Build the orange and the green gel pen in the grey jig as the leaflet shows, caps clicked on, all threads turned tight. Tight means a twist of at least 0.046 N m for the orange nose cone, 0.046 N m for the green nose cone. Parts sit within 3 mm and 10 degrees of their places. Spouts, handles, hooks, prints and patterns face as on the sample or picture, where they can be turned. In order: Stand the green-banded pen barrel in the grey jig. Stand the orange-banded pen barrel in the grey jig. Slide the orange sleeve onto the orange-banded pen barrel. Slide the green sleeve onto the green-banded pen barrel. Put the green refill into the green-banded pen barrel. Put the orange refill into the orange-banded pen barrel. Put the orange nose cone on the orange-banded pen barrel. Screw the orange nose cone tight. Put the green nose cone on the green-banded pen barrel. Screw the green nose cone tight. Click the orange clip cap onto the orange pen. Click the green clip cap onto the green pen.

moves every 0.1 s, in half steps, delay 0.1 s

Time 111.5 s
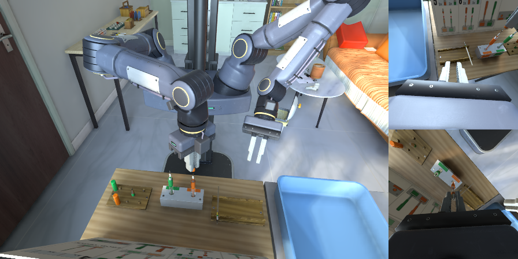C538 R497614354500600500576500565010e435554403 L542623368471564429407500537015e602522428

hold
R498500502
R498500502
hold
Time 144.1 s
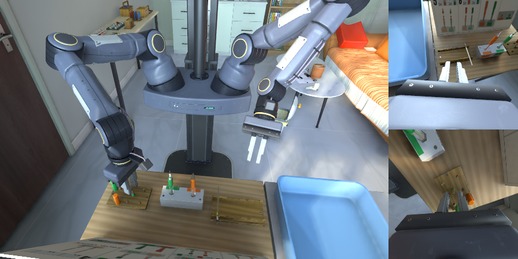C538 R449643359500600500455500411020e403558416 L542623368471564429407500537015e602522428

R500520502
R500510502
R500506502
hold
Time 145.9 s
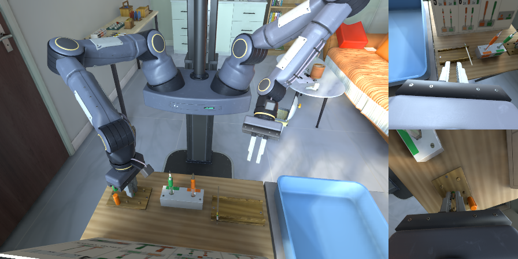C538 R450648359500600500455500411010e404561415 L542623368471564429407500537015e602522428

R502472502500486500500
R506462502500468500500
R512456501500448500500
R520452499500428500500
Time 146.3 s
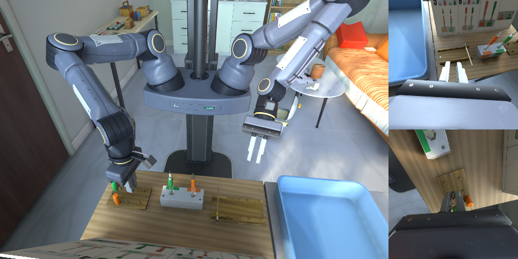C538 R450642359500600500467500406010e403558416 L542623368471564429407500537015e602522428

R526450499500414500500
R530450499500408500500e512496493
R532454499500408500500
R536456498500406500500
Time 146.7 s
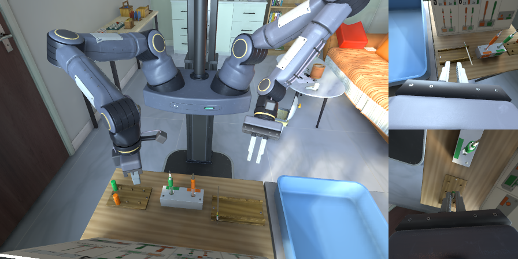C538 R456631358500600500535500406010e405555415 L542623368471564429407500537015e602522428

R538454498500406500500
R538456498500408500500
R538458496500408500500
R540462498500408500500
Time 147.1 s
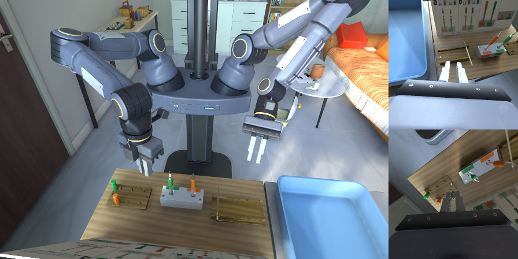C538 R464622357500600500584500445010e410553413 L542623368471564429407500537015e602522429

R542462498500408500500
R544466498500408500500
R546472496500408500500e533508482
R540484498500418500500e529514483
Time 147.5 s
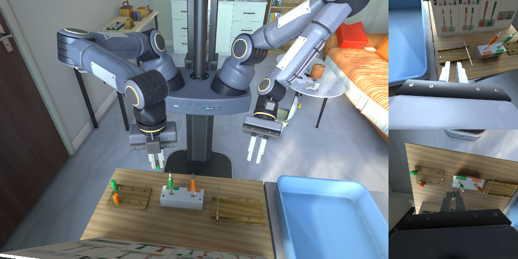C538 R474613356500600500598500520010e416552410 L542623368471564429407500537015e602522429

R532494499500434500500
R520502499498456500500
R510506502500474500500
R502506502
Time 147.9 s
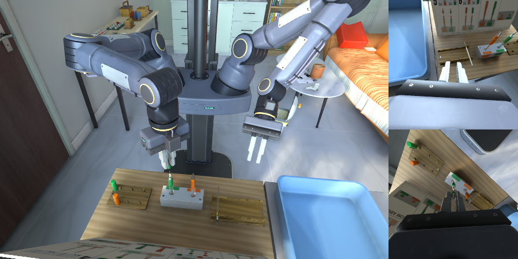C538 R480613355500600500581500558010e421554407 L542623368471564429407500537015e602522428

R498504502500498500500
R498504502
R500504502
R500502502
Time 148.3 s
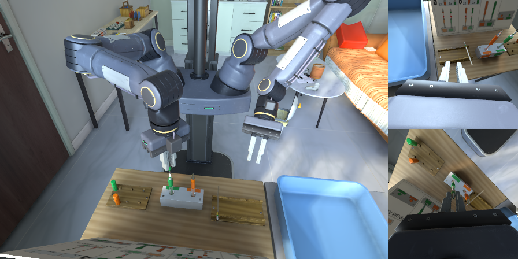C538 R481614355500600500579500562010e422555407 L542623368471564429407500537015e602522428

hold
R498500502
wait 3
R500500502
R498502502
R498504502
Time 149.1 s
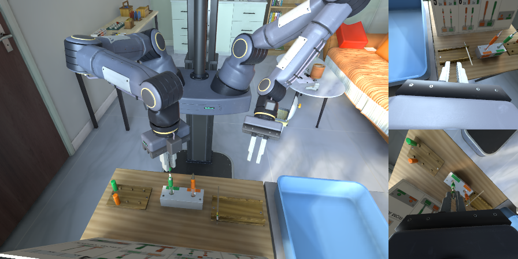C538 R481615355500600500579500562010e422556407 L542623368471564429407500537015e602522428

R498506502
R498508502
R498510502
R498510502
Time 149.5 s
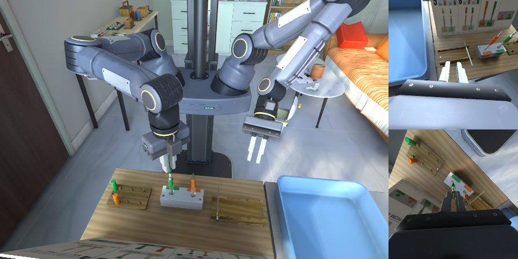C538 R481616355500600500579500562010e422556406 L542623368471564429407500537015e602522428

R498508502
R498508502
R500508502
R500508502
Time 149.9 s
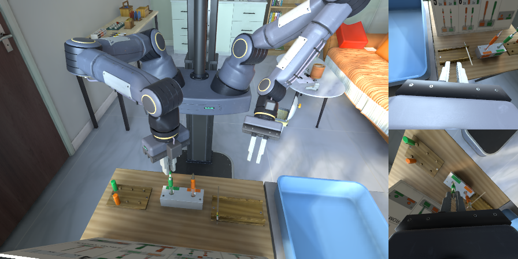C538 R481618355500600500579500562010e421557406 L542623368471564429407500537015e602522428

R500508502
R498510502
R498510502
R498508502
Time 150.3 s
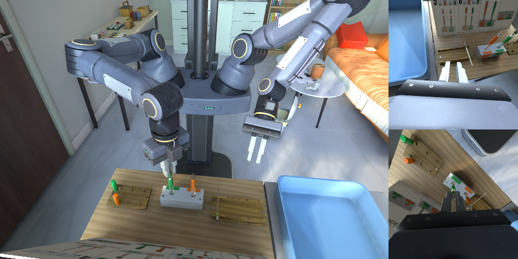C538 R481621355500600500579500562010e421559406 L542623368471564429407500537015e602522428

R500508502
R500508502
R500506502
R498498502
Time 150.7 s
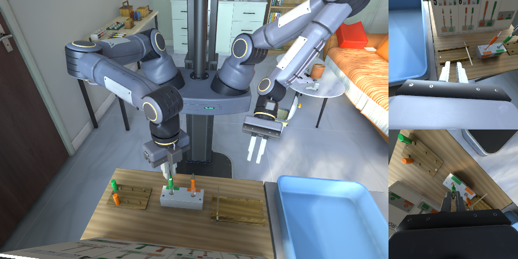C538 R481623355500600500579500562010e421559406 L542623368471564429407500537015e602522428

hold
hold
hold
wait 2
R500500500
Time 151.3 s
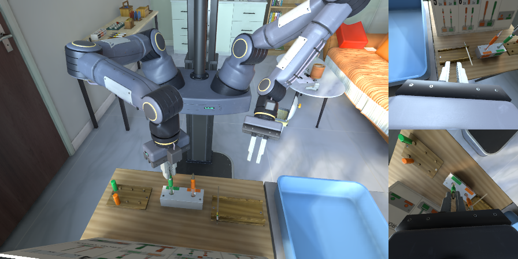C538 R481623355500600500579500562010e421559406 L542623368471564429407500537015e602522428

R502502498
R502502496
R502502496
R504502502
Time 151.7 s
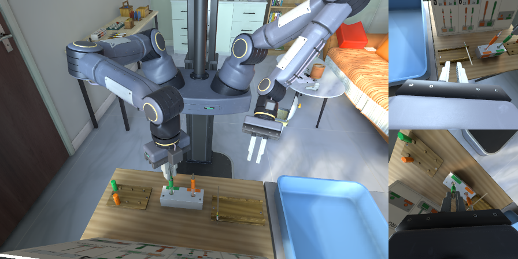C538 R481623354500600500579500562010e422560406 L542623368471564429407500537015e602522428

R504502508
R501502512
R497498512
R492498508
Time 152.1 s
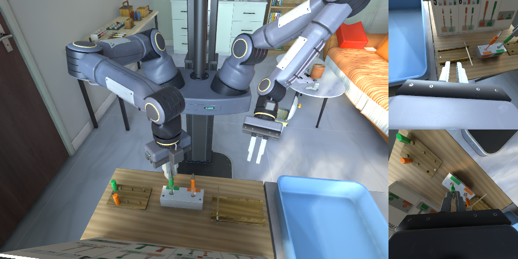C538 R481623356499600500579500562010e422560406 L542623368471564429407500537015e602522428

R490498504
R488498501
R490498494
R494498492500500500500
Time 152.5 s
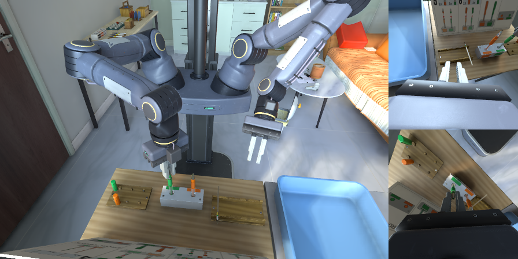C538 R480623356500600500578500562010e420559406 L542623368471564429407500537015e602522428

R500498492
R506498494
R508500496
R504500502
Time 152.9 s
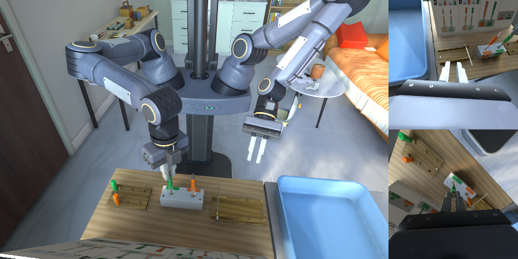C538 R481623354500600500578500562010e421560406 L542623368471564429407500537015e602522428

R500498506
R498498508
R496498506
hold
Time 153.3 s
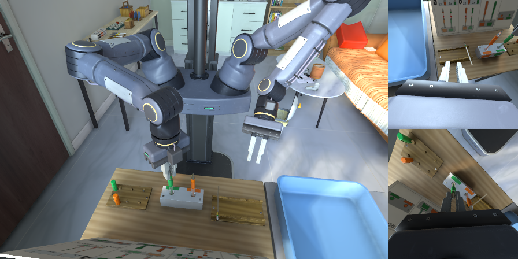C538 R481623355500600500579500562010e421559406 L542623368471564429407500537015e602522428

hold
hold
R500504504500514500500
R500508506500534500500
R498506504500564500500
